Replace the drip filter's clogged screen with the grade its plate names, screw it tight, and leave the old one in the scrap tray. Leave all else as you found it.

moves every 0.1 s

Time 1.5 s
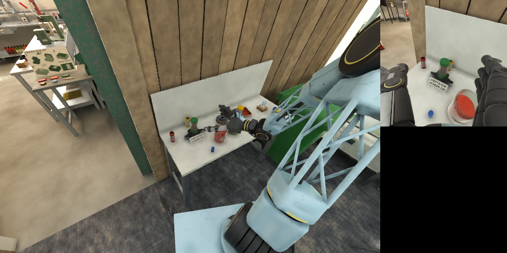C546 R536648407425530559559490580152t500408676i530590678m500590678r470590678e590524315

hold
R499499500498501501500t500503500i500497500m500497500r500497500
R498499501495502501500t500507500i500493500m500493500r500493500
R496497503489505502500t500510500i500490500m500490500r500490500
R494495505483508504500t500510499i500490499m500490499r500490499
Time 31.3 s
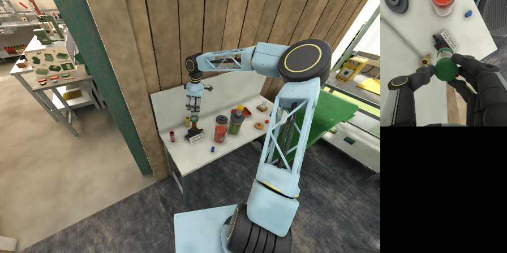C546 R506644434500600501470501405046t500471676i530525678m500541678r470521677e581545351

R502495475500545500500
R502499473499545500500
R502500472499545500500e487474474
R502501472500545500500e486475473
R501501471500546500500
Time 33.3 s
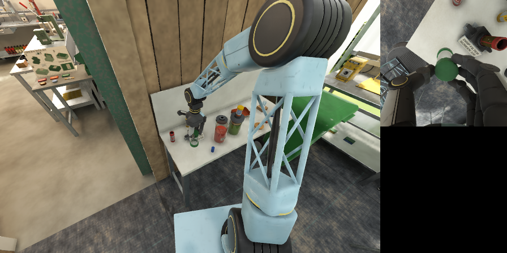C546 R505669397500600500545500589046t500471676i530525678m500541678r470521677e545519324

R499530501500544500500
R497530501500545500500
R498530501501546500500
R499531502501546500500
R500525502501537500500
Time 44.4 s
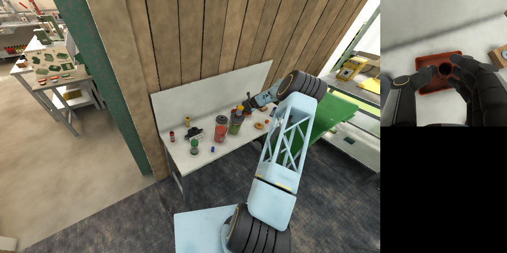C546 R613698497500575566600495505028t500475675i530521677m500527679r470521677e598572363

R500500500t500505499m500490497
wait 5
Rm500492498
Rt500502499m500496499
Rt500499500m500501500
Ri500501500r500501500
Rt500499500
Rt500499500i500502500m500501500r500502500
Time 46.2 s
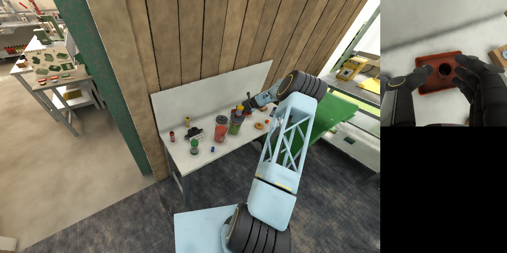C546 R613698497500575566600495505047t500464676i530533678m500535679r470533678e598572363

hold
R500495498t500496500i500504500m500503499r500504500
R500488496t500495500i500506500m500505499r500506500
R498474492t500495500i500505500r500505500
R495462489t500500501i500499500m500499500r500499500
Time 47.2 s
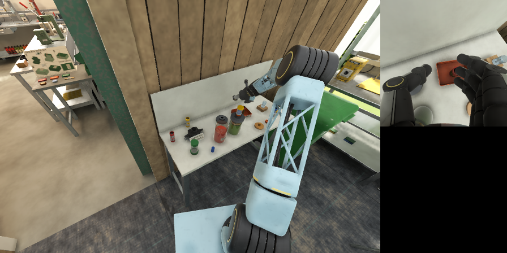C546 R597667490498575566600495508052t500461676i530537678m500537678r470537678e582548353

R450469489499497499500
R447479484499496500500
R446487480499496500500
R446495477499496500500
R446500475500496500500
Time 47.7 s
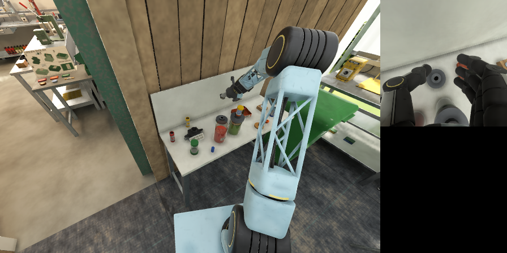C546 R569658480494575565599494515052t500461676i530537678m500537678r470537678e567535345

R447505473500496500500
R449508472500496500500
R448511471500496501500
R449513471500496501500
R451514471500496500500
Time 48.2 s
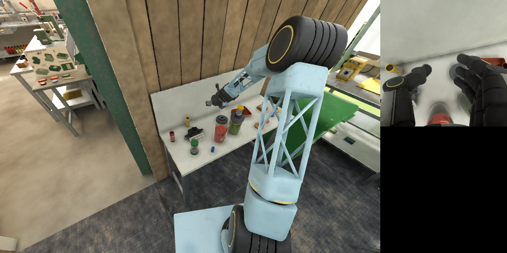C546 R541664465490575566597494522052t500461676i530537678m500537678r470537678e563530340

R450515471500496500500
R450515470500496500500
R451515470500495501500
R450515470500495501500
R451515470500495500500
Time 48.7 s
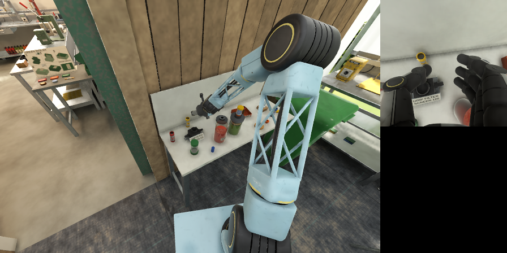C546 R515672449485574565595494529052t500461676i530537678m500537678r470537678e561530340

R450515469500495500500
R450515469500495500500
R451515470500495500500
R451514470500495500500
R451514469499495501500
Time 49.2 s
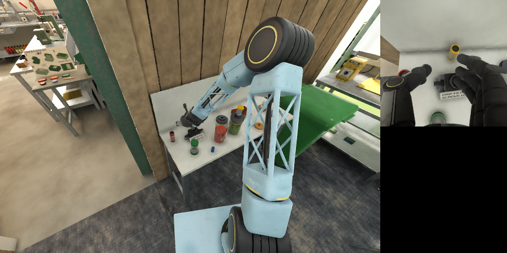C546 R489679433479574564593493537052t500461676i530537678m500537678r470537678e552532344

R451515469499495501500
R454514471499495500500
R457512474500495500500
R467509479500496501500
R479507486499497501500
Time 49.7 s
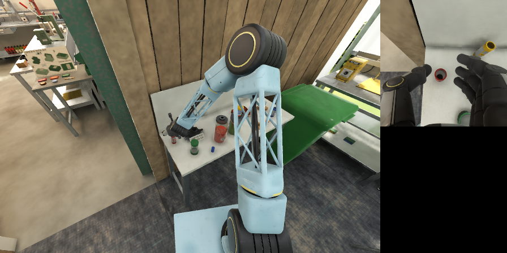C546 R468686419474574561589495545052t500461676i530537678m500537678r470537678e541536349

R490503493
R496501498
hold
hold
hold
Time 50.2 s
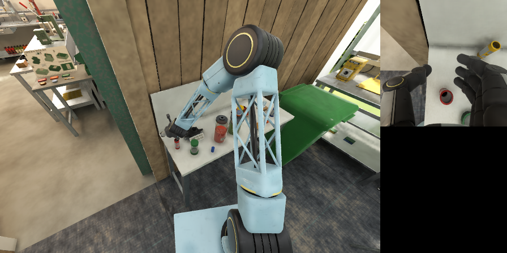C546 R466686418473575561589495545052t500461676i530537678m500537678r470537678e540537349

R501499497500502500500
R503499494500506500500
R505499489500511499500
R507498485500516499500
R509498480500521499500e478494490
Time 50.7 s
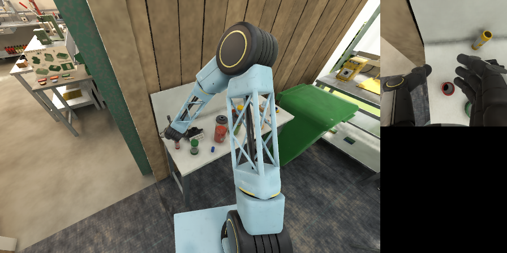C546 R469686413485575564596495528052t500461676i530537678m500537678r470537678e535535346

R511498477500524500500e477496491
R511499478500523500500
R509499481500520499500
R506499486500514499500
R504499492500509499500
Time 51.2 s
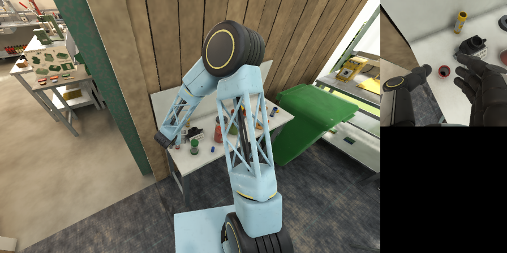C546 R474685404507575566600495495052t500461676i530537678m500537678r470537678e525533343

R502499496
hold
hold
hold
R500501500
R500503499
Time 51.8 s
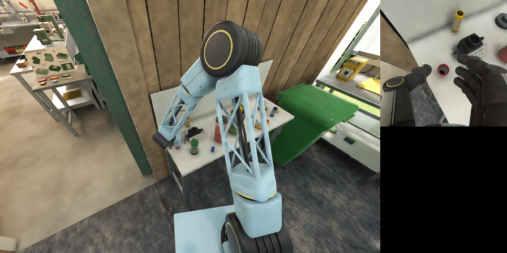C546 R474685403509575566600494493052t500461676i530537678m500537678r470537678e524533343

R500505498
R500505499
R501505500
R501505501
R500505501
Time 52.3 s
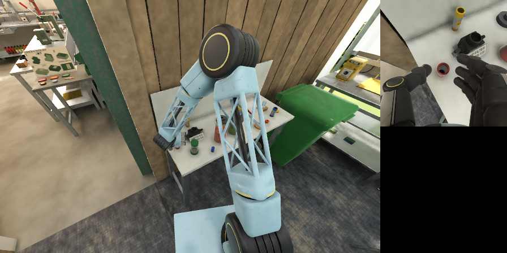C546 R474688403509575566600494493052t500461676i530537678m500537678r470537678e523535345

R500505501
R500505501
R500505501
R500505501
R501505501
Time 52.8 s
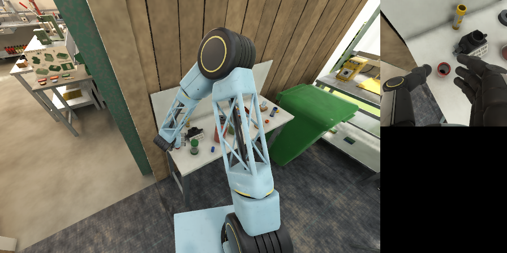C546 R474691404509575566600494493052t500461676i530537678m500537678r470537678e523537347

R501505501
R500506501
R500506501
R500505502
R501504502
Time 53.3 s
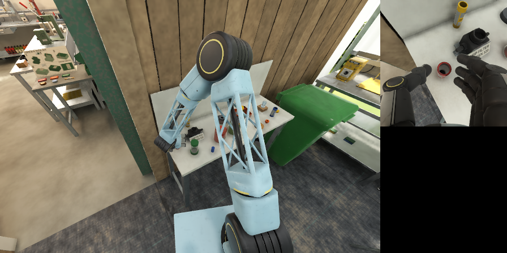C546 R474694404509575566600494493052t500461676i530537678m500537678r470537678e522540349

R500504501
R500505501
R500505501t500503500i500499500m500499500r500498500
R500505501t500501500r500499500
R500505501t500501500
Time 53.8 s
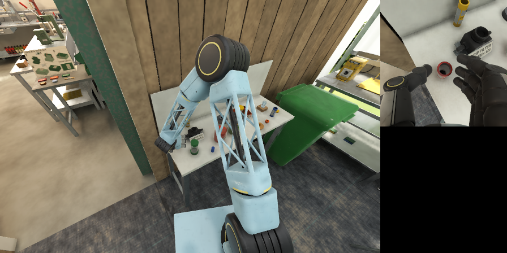C546 R474696405509575566600494493051t500462676i530536678m500536678r470536678e521542351

R500505501t500504499i500497500m500498500r500498500
R501505502t500501500i500500501m500500501r500499500
R500504501t500503500i500499500m500499500r500498500
R500502500t500499500m500499500r500499500
Rr500500501
Rr500501500
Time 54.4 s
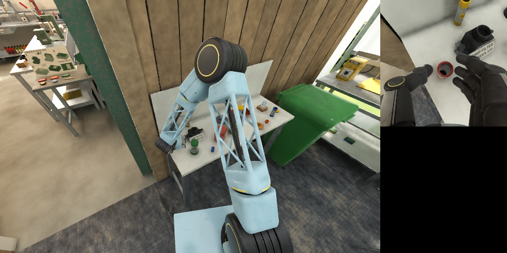C546 R474698405509575566600494493048t500463676i530535678m500535678r470534678e521544353

hold
Rt500503500i500497500m500497500r500496499
Rt500507500i500493500m500493500r500492500
Rt500510500i500490500m500490500r500489500
Rt500511500i500489500m500489500r500489500
Rt500511500i500490500m500489500r500494500
